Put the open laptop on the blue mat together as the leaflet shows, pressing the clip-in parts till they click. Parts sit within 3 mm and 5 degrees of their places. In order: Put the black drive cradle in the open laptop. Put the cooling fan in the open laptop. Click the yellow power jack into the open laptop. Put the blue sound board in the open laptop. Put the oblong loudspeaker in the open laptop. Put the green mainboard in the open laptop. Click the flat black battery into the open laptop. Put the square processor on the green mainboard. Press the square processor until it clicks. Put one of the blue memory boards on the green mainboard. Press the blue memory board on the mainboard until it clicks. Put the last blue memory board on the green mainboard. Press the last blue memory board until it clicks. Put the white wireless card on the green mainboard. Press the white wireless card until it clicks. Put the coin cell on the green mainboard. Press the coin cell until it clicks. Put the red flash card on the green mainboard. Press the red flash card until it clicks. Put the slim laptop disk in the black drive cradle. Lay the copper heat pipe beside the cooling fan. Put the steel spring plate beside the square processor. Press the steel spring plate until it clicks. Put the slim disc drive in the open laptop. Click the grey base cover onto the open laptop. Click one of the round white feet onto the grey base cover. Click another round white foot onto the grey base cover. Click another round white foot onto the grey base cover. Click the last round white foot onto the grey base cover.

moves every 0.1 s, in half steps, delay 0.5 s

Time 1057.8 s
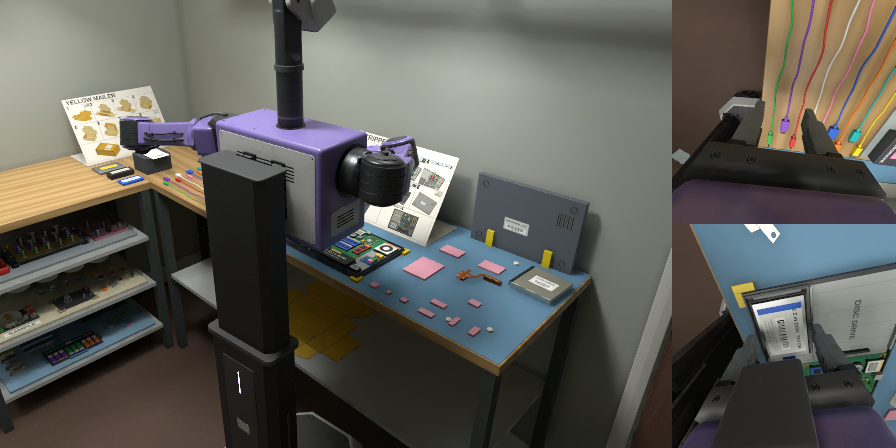C527 R480698631500600500568500573074e548617589 L408690686500600500569500572052e365612617

R641500444499502499500e613482421
R641500444e607482410
R641498444e596488401
R642500445e588488392 Le500502500
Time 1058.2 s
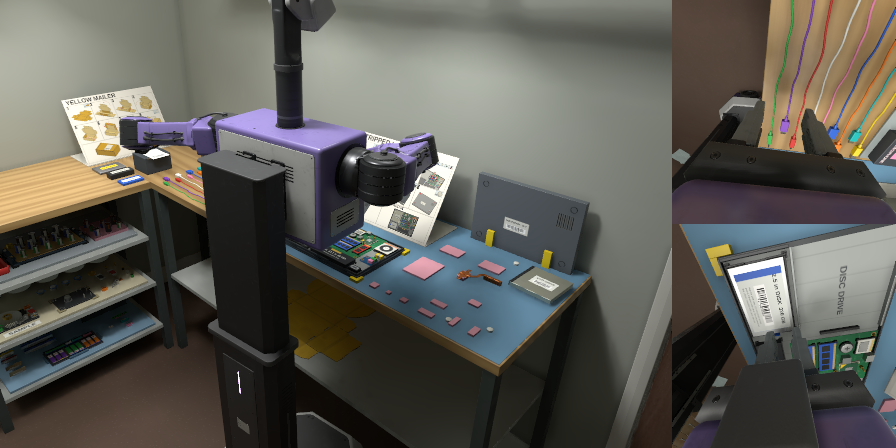C527 R497695625499600501568500573023e566612583 L408690686500600500569500572052e365612617

R642502445e578488388
R642502445e567492382
R641500447e558496374
R642500445e546494375
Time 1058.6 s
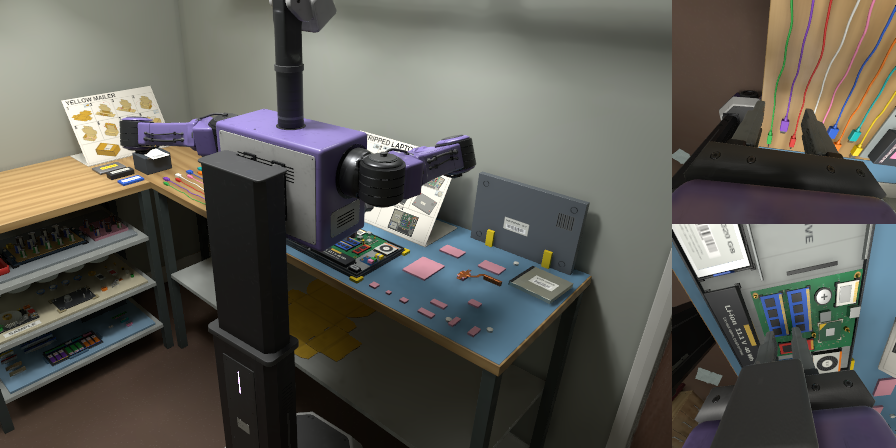C527 R519694616499600501569500572023e581610572 L408690686500600500569500572052e365612617

R642502443e533494379
R642500445e523492383
R639500445e513498387
R641500447e504504398
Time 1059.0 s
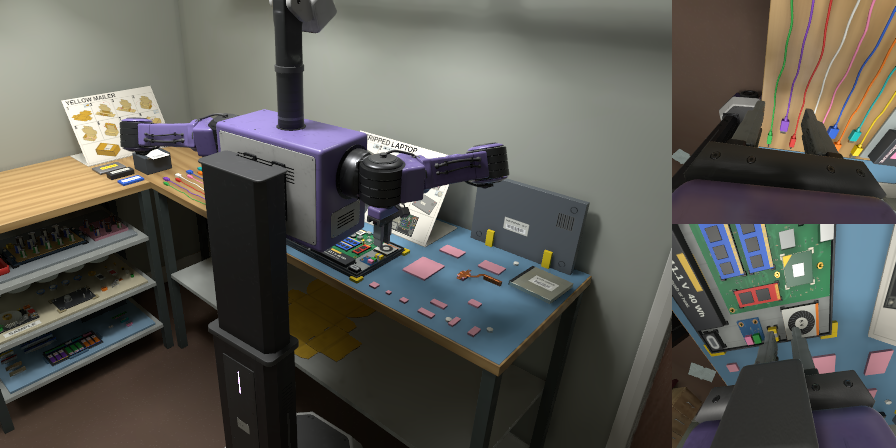C527 R544694607499600501569500572023e596608552 L408690686500600500569500572052e365613617

R639498445e498502407
R639500445e494502419
R638500447e492498432
R631500451e491502445
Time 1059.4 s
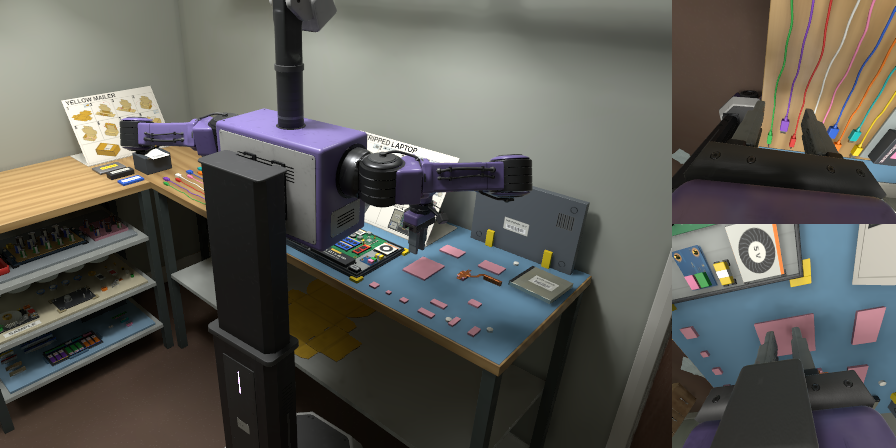C527 R572694596499600501569500572023e603607524 L408690686500600500569500572052e365613617

R608498459
R578498469
R544498482
R518500493
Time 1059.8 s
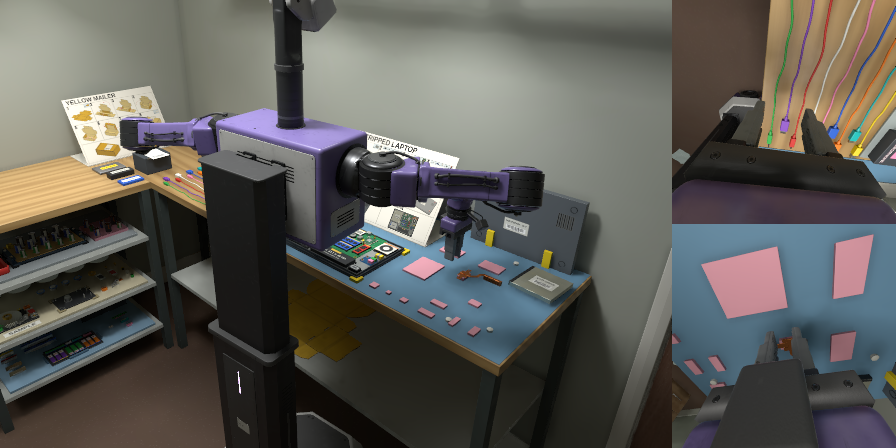C527 R597694586499600501569500572023e603607509 L408690686500600500569500572052e365612617

hold
hold
R500500500
hold
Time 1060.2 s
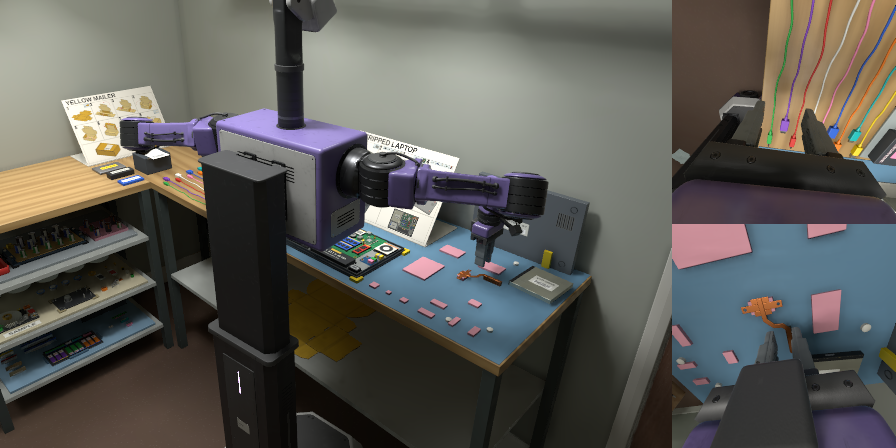C527 R612694580499600501569500572023e602608503 L408690686500600500569500572052e365612617

hold
hold
hold
R509514494
R516528490
